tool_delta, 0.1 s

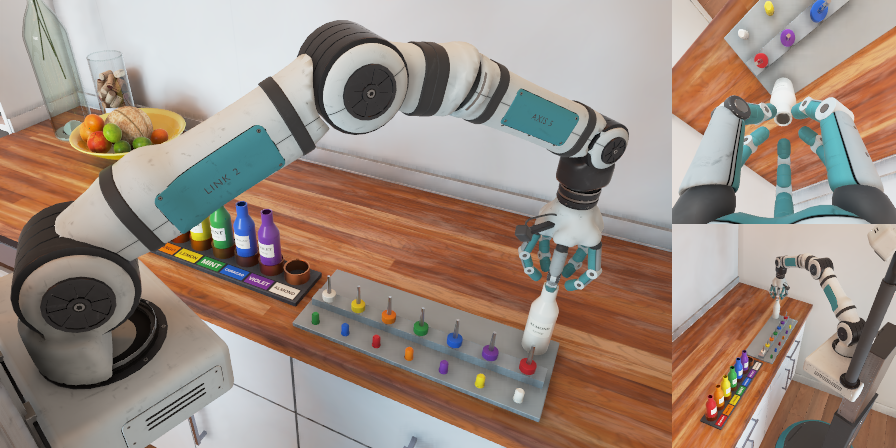R 365 591 702, 0 100 0, 47 0 88, 39, tips 0 -28 146, 26 -8 146, 16 22 147, -16 22 146, -26 -8 146. Base. Camera 774, -1 57 82, 100 1 0

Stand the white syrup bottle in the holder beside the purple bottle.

R500500508500500500499t500500500i500500500m500500500r500500500l500500500 B500500500
